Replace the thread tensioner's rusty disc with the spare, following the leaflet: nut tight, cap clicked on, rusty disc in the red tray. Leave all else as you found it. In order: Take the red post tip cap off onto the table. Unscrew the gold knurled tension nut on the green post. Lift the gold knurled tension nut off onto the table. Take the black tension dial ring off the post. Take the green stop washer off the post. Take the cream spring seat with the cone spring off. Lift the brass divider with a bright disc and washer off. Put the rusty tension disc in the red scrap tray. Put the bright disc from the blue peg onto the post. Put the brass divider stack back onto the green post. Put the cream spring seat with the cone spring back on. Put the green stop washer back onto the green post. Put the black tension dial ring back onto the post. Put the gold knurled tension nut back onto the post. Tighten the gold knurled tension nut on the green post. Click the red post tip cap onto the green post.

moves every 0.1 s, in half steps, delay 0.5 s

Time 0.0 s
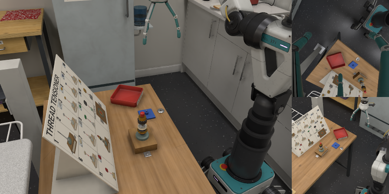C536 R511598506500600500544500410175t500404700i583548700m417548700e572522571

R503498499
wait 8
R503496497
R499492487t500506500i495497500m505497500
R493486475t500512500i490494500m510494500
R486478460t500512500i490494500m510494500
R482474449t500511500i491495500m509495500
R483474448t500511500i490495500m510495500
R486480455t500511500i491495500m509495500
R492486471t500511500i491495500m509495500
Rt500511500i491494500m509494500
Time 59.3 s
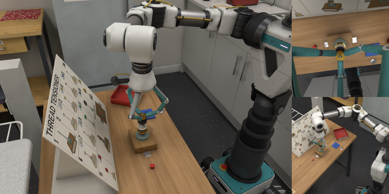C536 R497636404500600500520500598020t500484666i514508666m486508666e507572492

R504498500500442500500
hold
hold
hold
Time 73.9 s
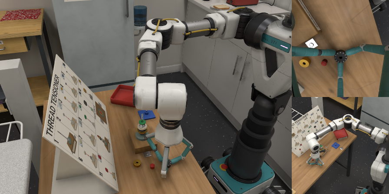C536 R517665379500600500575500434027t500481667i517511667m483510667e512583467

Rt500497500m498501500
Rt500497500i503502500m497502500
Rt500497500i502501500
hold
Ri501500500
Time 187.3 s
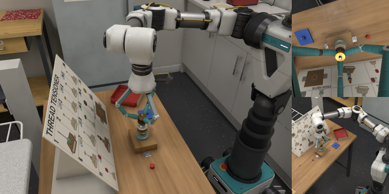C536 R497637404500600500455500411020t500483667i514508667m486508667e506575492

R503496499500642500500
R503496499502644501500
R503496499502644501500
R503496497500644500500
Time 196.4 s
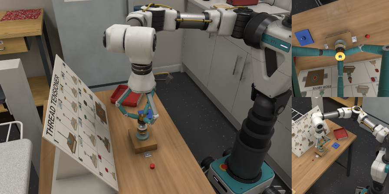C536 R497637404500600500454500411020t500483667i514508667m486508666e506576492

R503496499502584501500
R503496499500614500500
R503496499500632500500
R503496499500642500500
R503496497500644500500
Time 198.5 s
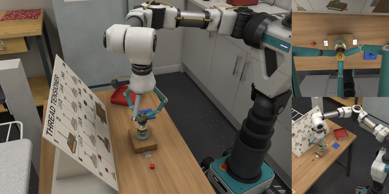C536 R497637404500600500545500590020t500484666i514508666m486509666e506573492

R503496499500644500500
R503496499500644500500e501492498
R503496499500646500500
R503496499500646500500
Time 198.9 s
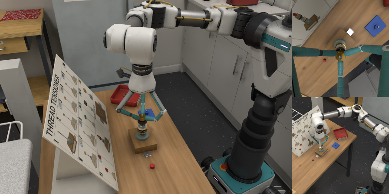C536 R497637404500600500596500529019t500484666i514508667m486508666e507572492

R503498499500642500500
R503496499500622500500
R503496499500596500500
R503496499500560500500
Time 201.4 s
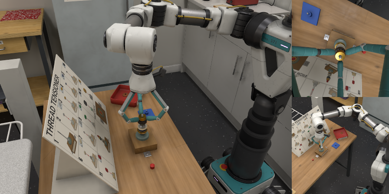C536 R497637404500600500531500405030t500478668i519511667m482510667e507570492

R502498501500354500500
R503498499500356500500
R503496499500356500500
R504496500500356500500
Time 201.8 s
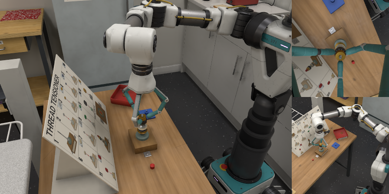C536 R497637404500600500583500444030t500478668i519511668m481511668e507572492

R504498500499354502500
R504498500500354500500
R503498499500354500500
R503498499500356500500
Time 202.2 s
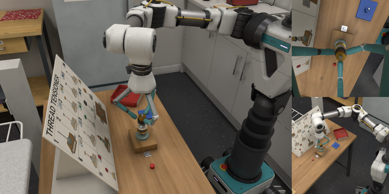C536 R497637404500600500595499532030t500478668i519511668m481511668e507572492

R503498499500356500500
R503498499500356500500
R503498499498354499500
R503498499498354499500
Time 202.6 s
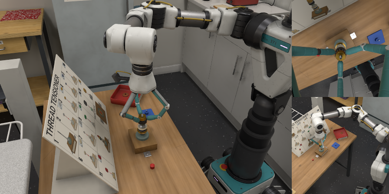C536 R497637404500600500541500591030t500478668i519511668m481511668e506573492

R502498501500354500500e500500504
R502498501500356500500
R503496499500356500500
R503496499500356500500
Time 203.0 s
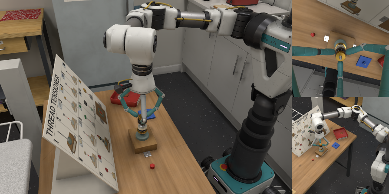C536 R497637404500600500472500596030t500478668i519511668m481511668e506574492

R503498499500354500500
R504498500500354500500
R504498500500354500500
R503498499500354500500
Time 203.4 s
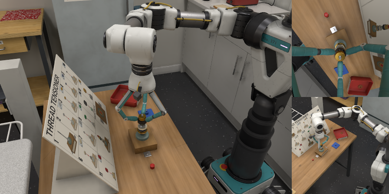C536 R497637404500600500407500536030t500478668i519511668m481511668e506574492

R503498499500368500500
R503498499500390500500
R503498499500422500500
R503498499500454500500
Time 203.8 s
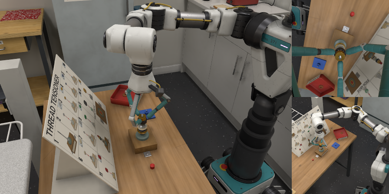C536 R497637404500600500406500465030t500478668i519511668m481511668e506575492

hold
hold
hold
hold
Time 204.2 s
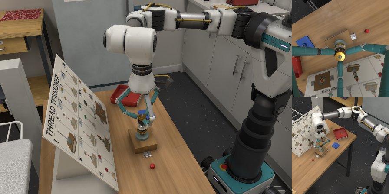C536 R497637404500600500447500415030t500478668i519511668m481511668e506576492

hold
hold
hold
hold
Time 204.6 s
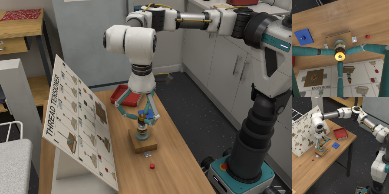C536 R497637404500600500455500411030t500478668i519511668m482510668e506576492

hold
Rt500505500i495498500m505497500
hold
Rt500505500i495497500m505497500
Rt500501499i499499499m501499499
Rt500504497i497498497m504498497
Rt500506496i494497496m506496495
R503498499500512500500i495497497
R503498499500534500500i494496497m506496497
R503498499500566500500
R503498499500600500500
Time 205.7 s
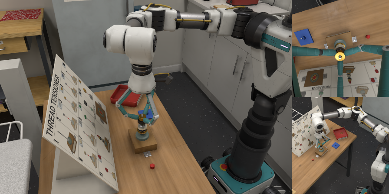C536 R497637404500600500455500411021t500482667i515509667m486508668e506576492

R503498499502626501500e501492503
R503498499502638501500
R503496499502644501500t500507497i493497497m507496497
R503498499500646500500i492496496m508495496
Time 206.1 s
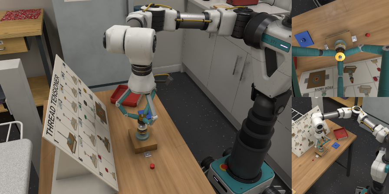C536 R497637404501600500436500423020t500483667i514508667m486508667e506576492

R503498499499646502500t500508496m509494495
R503498499499646502500
R503498499500644500500
R503498499500646500500i492495496
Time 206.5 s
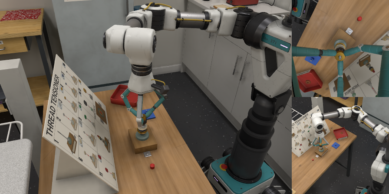C536 R497637404500600500402500478020t500483667i514508667m486508667e506575492

R503498497500646500500
R503498497500646500500
R503498497500644500500
R503498499500644500500
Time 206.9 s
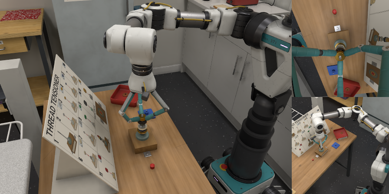C536 R497638404500600500424500565019t500484667i513508667m486508667e506574492

R503498499500646500500e500492500
R503498497500646500500
R503498497500646500500
R503498499500646500500
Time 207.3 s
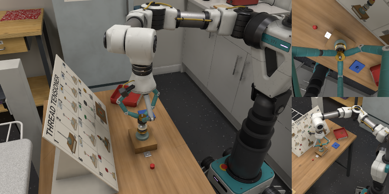C536 R497638404500600500485500599019t500484666i513509667m486508667e506574492

R503498499502646501500
R503498499503644499500
R501498498501644498500
R501498498500646500500
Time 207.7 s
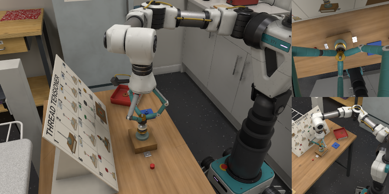C536 R497638404500600499570500572019t500484666i514509667m486508667e506573492

R501498498500646500500
R503498499502646501500
R503498499500646500500e501490503
R503498499500646500500
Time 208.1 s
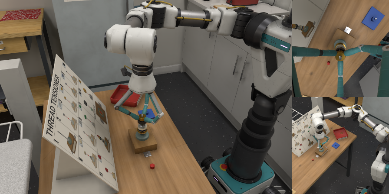C536 R497638404500600500600500509019t500484666i514509667m486508667e507572492

R503498499500634500500
R503498499500610500500
R503498499500578500500
R503498499500544500500t500506498i493496497m508495496
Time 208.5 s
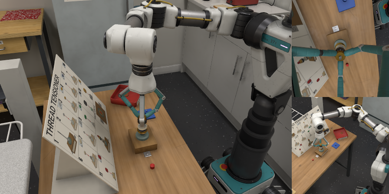C536 R497638404500600500574500433019t500484666i514508667m486508667e507572492

Rt500504498i494497497m506496496
Rm506496497
Rt500505498
hold
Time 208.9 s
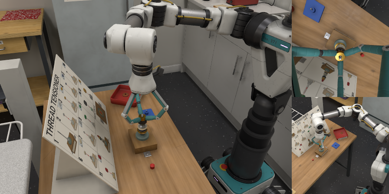C536 R497638404500600500518500402019t500484667i514508667m486508667e507570493

Rt500504499i495498498m505497498
Rt500501499i498499499m502499499
Rt500499500i501500500m499500500
Rt500499500i501500500m499501500
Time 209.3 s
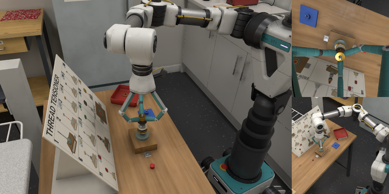C536 R497638404500600500509500400023t500482667i515509667m485509667e507570493

Rt500498500i501501500m498501500
Rt500497500i502501500m498501500
Rt500497500i503502500m497501500
Rm497501500
R503498499500498500500m498501500
R503498499500478500500
R503498499500452500500
R503496499500416500500
R503496499502386501500
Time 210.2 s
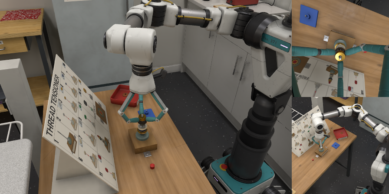C536 R497638404500600500509500400030t500478667i518511667m482510667e507570493

R503496499500368500500
R503498499500360500500
R503498499499356502500
R502498501499354502500
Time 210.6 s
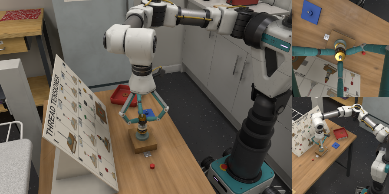C536 R497638404500600500531499405030t500478667i518511667m481511667e507571493

R503498499499354502500
R503498499500356500500
R503498499500356500500
R504498500500356500500
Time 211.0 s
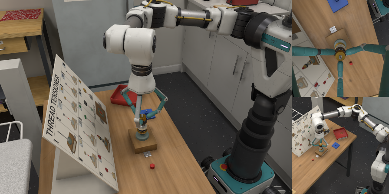C536 R497638404500600500592500462030t500478667i518511667m481511667e507572492

R504498500500354500500e500498500
R503498499500354500500
R503496499499354502500
R503498499499356502500
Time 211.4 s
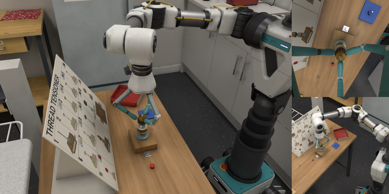C536 R497638404500600500595500532030t500478667i518511667m481511667e506573492

R502498501500356500500
R502498501500356500500
R503498499500354500500
R503498499500354500500
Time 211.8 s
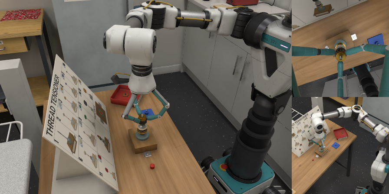C536 R497638404500600500542500591030t500478667i518511667m481511667e507573492

R503496499500354500500
R503496499500356500500
R503498499500356500500
R504498500500356500500
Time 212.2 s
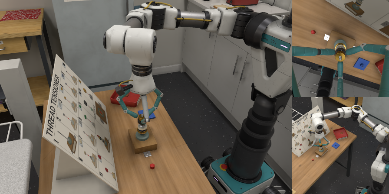C536 R497638404500600500463500593030t500478667i518511667m481511667e506574492

R504498500500354500500
R503498499500354500500
R503498499500354500500
R503498499500358500500
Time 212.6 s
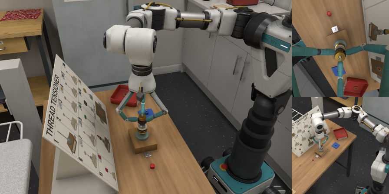C536 R497638404500600500404500527030t500478667i518511667m481511667e506575492

R503498499500378500500
R503498499500404500500
R503498499500440500500
hold
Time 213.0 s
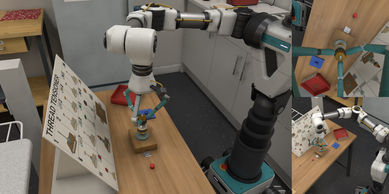C536 R497638404500600500410500457030t500478667i518511667m481511667e506576492

hold
hold
hold
hold
